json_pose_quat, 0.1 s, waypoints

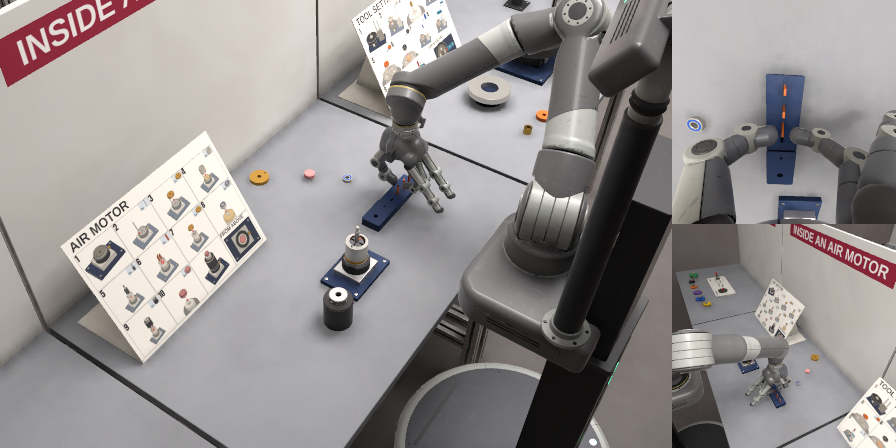R 468 -137 43, 0 0 -100, -100 -1 0, 14, tips 0 -20 158, 30 125 157, 0 17 161, -30 125 157. Base. Camera -190 1100 1311, 40 -58 -71, -82 -57 1
{"arm": {"position": [0.468, -0.137, 0.043], "rotation": [0.001, 0.712, -0.703, -0.001], "gripper": 0.014, "thumb": [0.000, -0.020, 0.158], "index": [0.030, 0.125, 0.157], "middle": [0.000, 0.017, 0.161], "ring": [-0.030, 0.125, 0.157]}, "base": [0.000, 0.000, 0.000]}

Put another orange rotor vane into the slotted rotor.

{"arm": {"position": [0.468, -0.137, 0.041], "rotation": [0.000, 0.712, -0.703, 0.000], "index": [0.030, 0.124, 0.158], "middle": [0.000, 0.018, 0.161]}, "base": [0.000, 0.000, 0.001]}
